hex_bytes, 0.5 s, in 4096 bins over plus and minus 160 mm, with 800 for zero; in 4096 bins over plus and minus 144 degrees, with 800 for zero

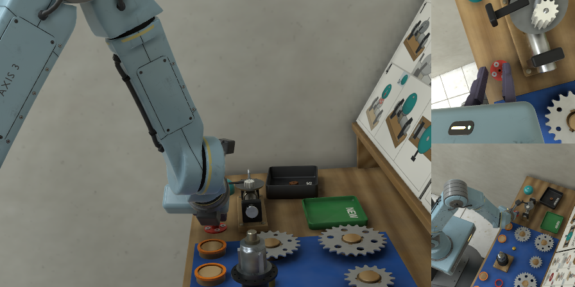R -27 413 928, 13 72 68, 98 0 -19, 27. Camera 440, -2 29 96, 100 8 0

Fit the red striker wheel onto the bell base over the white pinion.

7C17E78518008008009F8
